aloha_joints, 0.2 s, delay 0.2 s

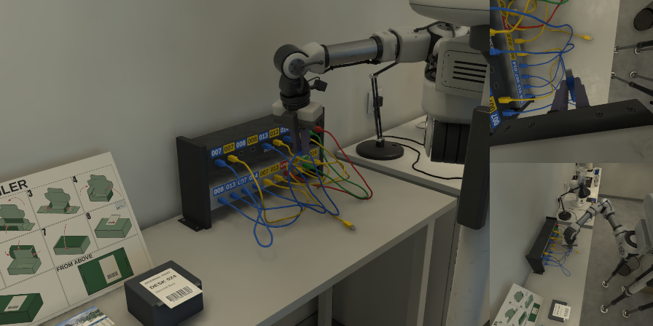R joints 61 105 -84 125 -82 95 -38, 637 -21 1006, 5 -20 -98, -98 -22 0, 13. Torso joints 664. Camera -183 848 1457, 71 -60 -38, -65 -76 -3
[1.058, 1.834, -1.472, 2.180, -1.429, 1.665, -0.669, 0.12, 0.664]

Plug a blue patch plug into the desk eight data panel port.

[1.030, 1.789, -1.478, 2.124, -1.534, 1.610, -1.219, 0.00, 0.664]
